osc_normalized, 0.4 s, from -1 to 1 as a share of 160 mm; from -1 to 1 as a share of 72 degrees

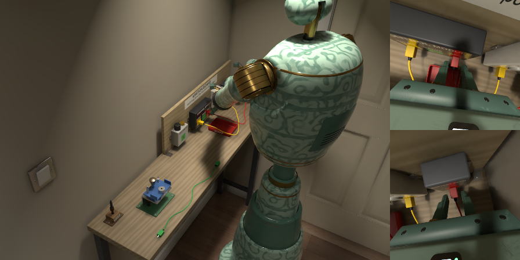R 623 -232 931, 43 19 -88, 41 -91 0, 31. L 518 -7 933, 43 20 -88, 43 -90 1, 31. Base. Camera -731 1022 1982, 65 -48 -59, -58 -82 2

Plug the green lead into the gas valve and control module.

[-0.182, 0.021, 0.177, -0.003, -0.001, -0.187, 0.44, -0.183, 0.148, 0.172, 0.005, -0.001, 0.097, 0.44, 0.000, 0.000, 0.000]
